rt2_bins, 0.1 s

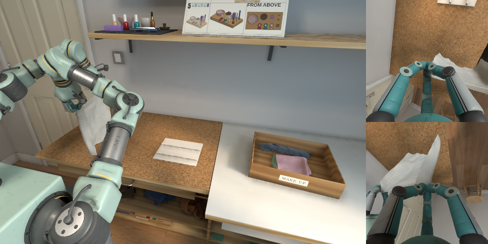R 469 140 309, 39 25 -88, -64 77 -6, 0, tips 0 -10 145, 5 3 143, -6 5 144. L 677 143 310, 37 -22 -90, -71 -69 -12, 0, tips 0 4 147, 5 -5 149, -8 -4 149. Base. Camera -168 -502 666, 85 23 -47, 26 -97 1

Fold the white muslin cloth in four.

0 128 128 128 128 128 128 255 128 128 128 128 128 128 128 128 128 128 128 128 128 128 128 242 128 128 128 128 128 128 128 128 128 128 128 128
